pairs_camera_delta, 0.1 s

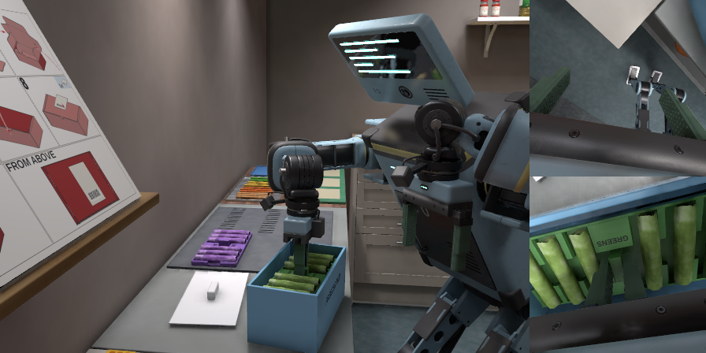R 76 195 1076, -1 98 18, 33 -17 93, 14. L 272 119 833, 0 98 21, -36 -20 91, 110. Base. Camera 519, 0 -98 -21

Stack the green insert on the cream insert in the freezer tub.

R: position x=+0 y=+16 z=+3 rotation rx=+0.6 ry=+0.0 rz=-0.2 grip=-3 | L: position x=+0 y=+0 z=+0 | base forward=+0 left=+0 turn_left=+0.0
